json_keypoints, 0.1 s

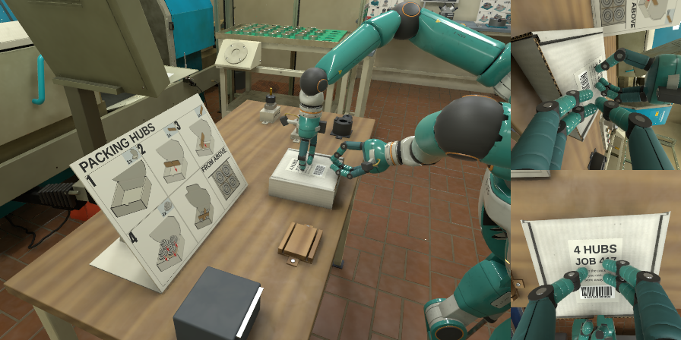R 558 -215 936, 2 1 -100, -27 -96 -1, 20, tips 0 -20 145, 12 17 146, -12 17 146. L 474 -188 960, 78 -45 -43, 33 -30 90, 0, tips 0 7 145, 12 -12 146, -12 -6 146. Base. Camera 632 636 1422, 7 -85 -52, -100 -9 1
{"right": {"points": [555.9, -216.0, 1056.1, 563.2, -195.7, 936.4, 552.6, -233.9, 935.8], "thumb": [0.0, -19.5, 145.4], "index": [11.5, 17.1, 146.2], "middle": [-11.5, 17.4, 146.5]}, "left": {"points": [380.6, -133.1, 1012.2, 477.2, -190.7, 969.1, 470.7, -184.6, 951.2], "thumb": [0.0, 7.2, 145.1], "index": [11.5, -12.3, 146.2], "middle": [-11.5, -5.9, 146.4]}, "base": [0.0, 0.0, 0.000]}

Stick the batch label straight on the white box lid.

{"right": {"points": [554.2, -217.7, 1048.2, 561.0, -194.4, 928.5, 548.8, -238.0, 927.9], "thumb": [0.0, -19.6, 145.3], "index": [11.5, 23.6, 148.3], "middle": [-11.5, 22.2, 148.4]}, "left": {"points": [368.2, -117.4, 1023.7, 474.0, -177.6, 999.4, 452.7, -158.8, 942.8], "thumb": [0.0, 33.2, 145.1], "index": [11.5, -33.3, 146.2], "middle": [-11.5, -28.9, 146.4]}, "base": [-0.1, 0.0, 0.000]}
